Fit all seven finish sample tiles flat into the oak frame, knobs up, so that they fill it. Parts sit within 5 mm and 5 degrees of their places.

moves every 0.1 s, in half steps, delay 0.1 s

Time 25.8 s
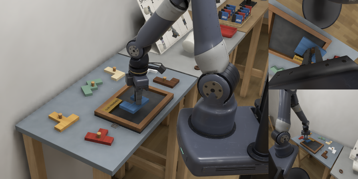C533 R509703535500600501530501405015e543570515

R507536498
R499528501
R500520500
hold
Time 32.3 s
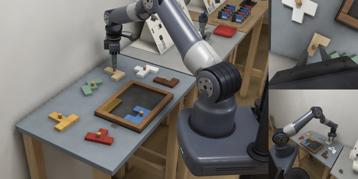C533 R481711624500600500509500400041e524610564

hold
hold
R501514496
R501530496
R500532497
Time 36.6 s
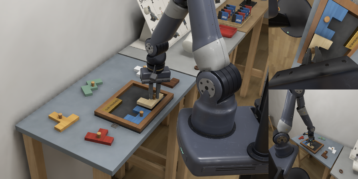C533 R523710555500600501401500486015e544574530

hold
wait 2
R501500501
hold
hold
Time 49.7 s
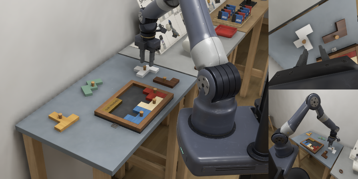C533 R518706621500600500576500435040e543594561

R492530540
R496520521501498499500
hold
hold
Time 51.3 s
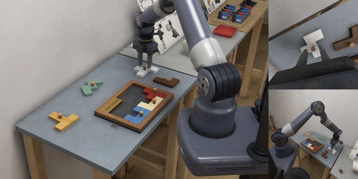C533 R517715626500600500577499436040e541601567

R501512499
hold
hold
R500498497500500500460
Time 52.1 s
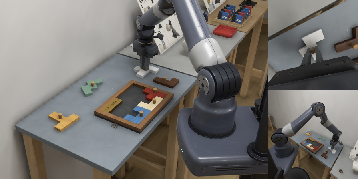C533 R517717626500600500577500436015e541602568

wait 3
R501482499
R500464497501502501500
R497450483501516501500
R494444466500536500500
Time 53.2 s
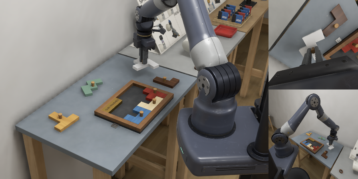C533 R513701610500600501528501404015e542587553

R478494407497598500500
R477496409500600500500
R478498410500598500500
R480500408499600501500
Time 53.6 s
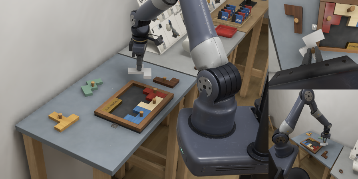C533 R508700593501600501464501407015e540581542

R478500410499598501500
R478498410499598501500
R478498410499598501500
R478498410500600500500
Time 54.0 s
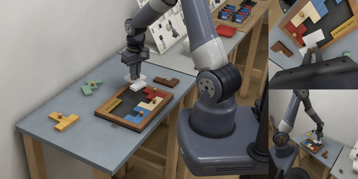C533 R504701573500600500410500456015e539576532

R478498410500600500500
R478500413499596501500
R480502420499590501500
R482504427499580501500
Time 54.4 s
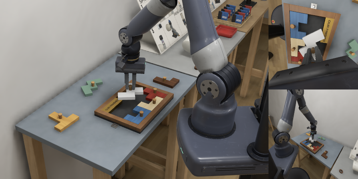C533 R498701552500600501407500536015e538574523

R488512444499562501500
R492520462499542501500
R497530483500522500500
R500534494
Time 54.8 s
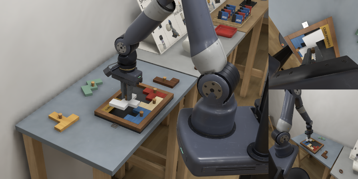C533 R496705543500600501424500565015e534575520

R500528500
R501518501
R501510501
hold
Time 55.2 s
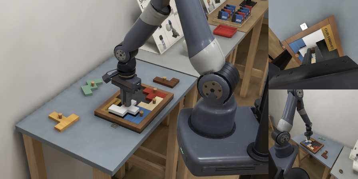C533 R496710543500600500424500565015e530577523

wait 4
R501500501
hold
hold
hold
R501502499
R503506500
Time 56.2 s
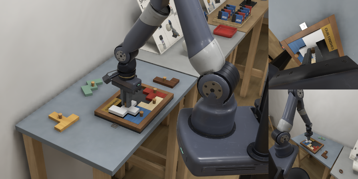C533 R496710543500600501424500565015e530577523

R503508500
R501508499
R500508500
R500508500
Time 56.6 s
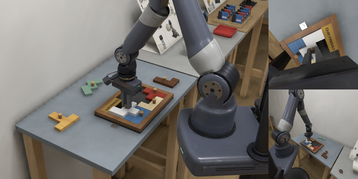C533 R496712543500600500424500565015e528578524

R500508500
R503508500
R503506500
R501504499
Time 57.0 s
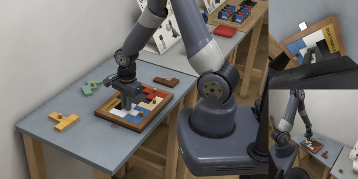C533 R496714543500600501424500565015e527579525

R500502500
hold
hold
R500500500500500500515
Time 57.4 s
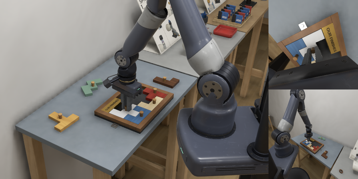C533 R496715543500600501424500565015e527579525

hold
hold
hold
R503488500
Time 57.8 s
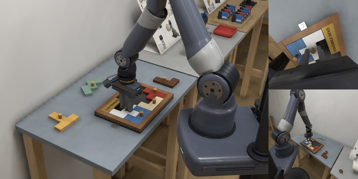C533 R496714543500600500424500565030e526580525

R503470500
R491460497500500500510
R472462495
R449470493
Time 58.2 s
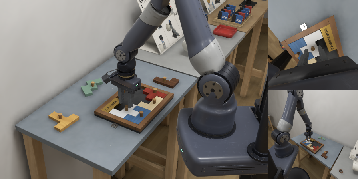C533 R494707542500600501424500565040e531576521

R426478490
R411488486
R399496484500498500500
R395500482
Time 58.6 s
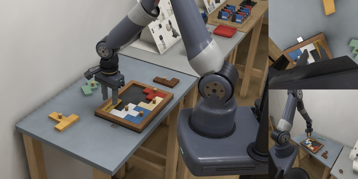C533 R475704539501600501424500565040e523580519

R394500484
R394500484
R395500485
R401504485499498501500
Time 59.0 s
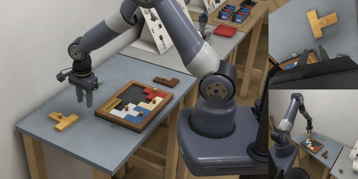C533 R451704536501600501424500565040e510589517

R409510485
R425520489
R447528491
R469526495
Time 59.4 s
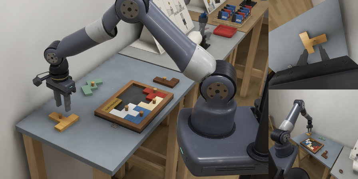C533 R434709533501600500423500564040e500600517

hold
hold
R503498500
hold
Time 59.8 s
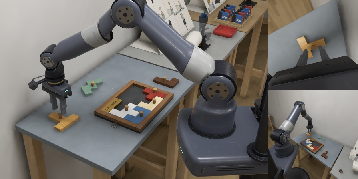C533 R432710533500600500423500564040e498602517

R503508500
R503522500
R503530500
R503526500
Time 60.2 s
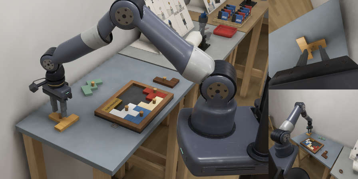C533 R432715533500600500423500564040e497604517

R503518500
hold
hold
R501496501500500500460
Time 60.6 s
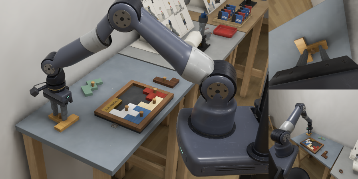C533 R432717533500600500423500564039e496606517

hold
hold
hold
hold
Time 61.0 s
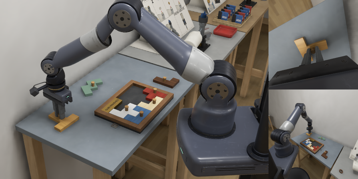C533 R432717533501600500423500564015e496606517

hold
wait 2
R503482500
R506464500500498500500
R520448505500486500500
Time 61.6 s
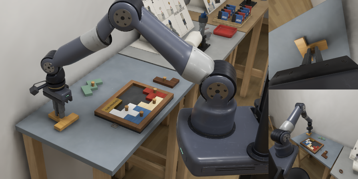C533 R432713533500600500423500563015e497603517

R538444515500472500500
R561446523500454500500
R581456528500438500500
R594472532500428500500
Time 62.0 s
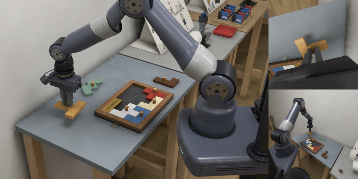C533 R447702538499600501404499528015e508591518

R601486536501422499500
R604494539501420499500
R605496538501420499500
R605498538500420497500
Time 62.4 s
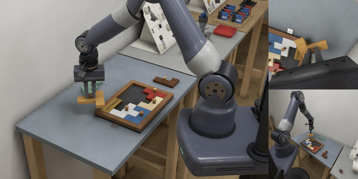C533 R467701546499600501403499476015e521582521

R603498538500420497500
R593500534501426499500
R584504528501434499500
R564512523501450499500
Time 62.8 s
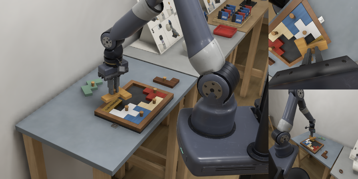C533 R488701553500600501431500428015e532576524

R541522515500468500500
R520530508499484499500
R507534501
R500528500
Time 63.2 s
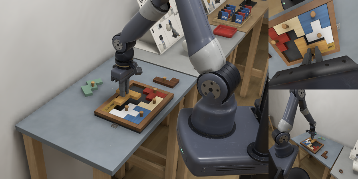C533 R494708555500600500443500418015e531578528

R500520500501500501500
hold
hold
hold
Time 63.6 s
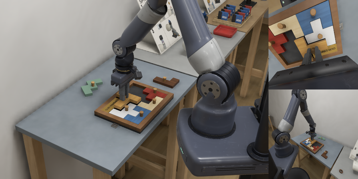C533 R493710555500600501443500418015e529580529

R501502499
R501506499
R500508500
R500508500
R500508500
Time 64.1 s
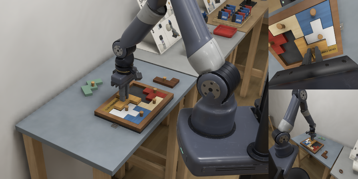C533 R493712555500600501443500418015e528580530

R501510499
R500508497
R500508497
R500506497
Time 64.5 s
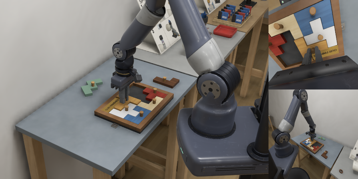C533 R493714554500600501442500418015e527582530

R501504499
R500502500
hold
hold
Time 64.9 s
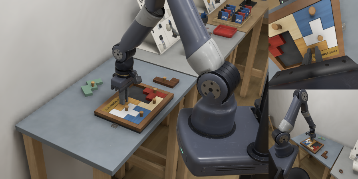C533 R493715554500600501443500418015e526582531

hold
R501500499500500500516
hold
hold
hold
